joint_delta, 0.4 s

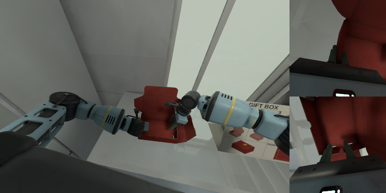R joints 92 25 -95 88 90 -69 -36, 481 -56 94, -3 24 -97, 99 14 0, 37. L joints 86 31 -110 110 28 -75 105, 476 138 25, 60 8 -80, 13 -99 0, 9. Torso joints 501. Base. Head 14 40. Camera 116 21 595, 74 19 -65, 24 -97 0

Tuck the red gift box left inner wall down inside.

R504499502498501497499500 L475493482483438498529499 T498 B500500500 E500500
